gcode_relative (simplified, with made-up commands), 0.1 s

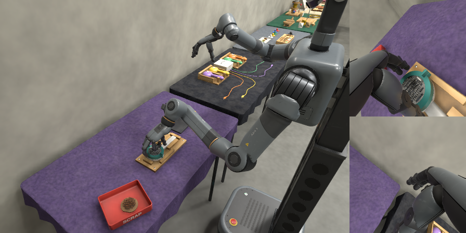R 572 -166 335, 0 0 -100, 100 0 0, 96, tips 17 -13 122, 29 106 124, 6 107 125, -18 107 121. L 547 335 62, 1 -1 -100, -36 -93 0, 93, tips 17 8 123, 29 -101 125, 6 -102 124, -13 -40 66. Camera 55 984 825, 42 -70 -58, -85 -53 2

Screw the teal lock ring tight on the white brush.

T2 G91 G1 X0.5 Y-0.1 Z-2.1 A0.0 B0.0 C0.0 S92.7
